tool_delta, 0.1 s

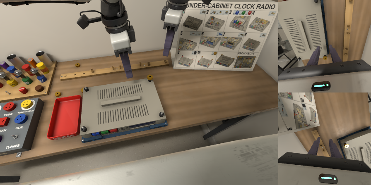R 125 327 460, 0 100 0, -36 0 -93, 40. L -42 336 340, 11 99 0, -21 2 98, 40. Base. Head -10 55. Camera 464, 0 82 57, 100 0 0

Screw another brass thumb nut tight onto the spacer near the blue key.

R497514503499500481500 L553506499500503481500 B500500500
